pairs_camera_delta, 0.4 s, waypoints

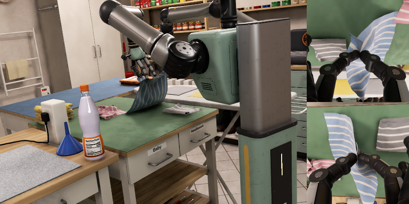R 69 -190 1871, -2 98 19, 76 14 -64, 0, tips 0 -10 144, 23 78 145, 0 7 144, -23 78 145. L -69 -142 1702, 17 92 35, -68 -14 72, 0, tips 0 12 146, 23 -78 145, 0 -4 148, -23 -87 141. Base. Camera 1347, -10 -97 -24

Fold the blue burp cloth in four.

R: position x=+8 y=-70 z=-30 rotation rx=+2.4 ry=+3.4 rz=+4.8 thumb thumb_x=+0 thumb_y=+8 thumb_z=-3 index index_x=+0 index_y=+0 index_z=+0 middle middle_x=+0 middle_y=-11 middle_z=-5 ring ring_x=+0 ring_y=+0 ring_z=+0 | L: position x=-9 y=-70 z=-20 rotation rx=+2.6 ry=+1.8 rz=+3.3 grip=+1 thumb thumb_x=+0 thumb_y=-13 thumb_z=-6 index index_x=+0 index_y=+0 index_z=+0 middle middle_x=+0 middle_y=+20 middle_z=-10 ring ring_x=+0 ring_y=+0 ring_z=+0 | base forward=+0 left=+0 turn_left=+0.0
